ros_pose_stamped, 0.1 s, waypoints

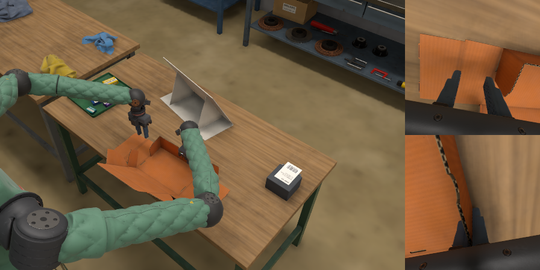R 879 -74 807, 0 0 -100, 100 0 0, 3. L 836 186 866, -6 -14 -99, 1 -99 14, 38. Base. Camera -76 -874 2251, 56 42 -71, 61 -79 1
right_pose: {position: {x: 0.8792, y: -0.0741, z: 0.8070}, orientation: {x: -0.706, y: -0.708, z: 0.001, w: 0.001}}
right_gripper: {position: 0.0027}
left_pose: {position: {x: 0.8360, y: 0.1855, z: 0.8661}, orientation: {x: 0.997, y: 0.001, z: -0.029, w: 0.068}}
left_gripper: {position: 0.0381}
base: {forward: 0.0000, left: 0.0000, turn_left: 0.000}

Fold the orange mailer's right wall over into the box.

right_pose: {position: {x: 0.8781, y: -0.0738, z: 0.8037}, orientation: {x: -0.706, y: -0.708, z: 0.004, w: 0.002}}
right_gripper: {position: 0.0000}
left_pose: {position: {x: 0.8186, y: 0.2361, z: 0.8753}, orientation: {x: 0.993, y: 0.001, z: -0.019, w: 0.117}}
left_gripper: {position: 0.0291}
base: {forward: 0.0000, left: -0.0001, turn_left: 0.000}
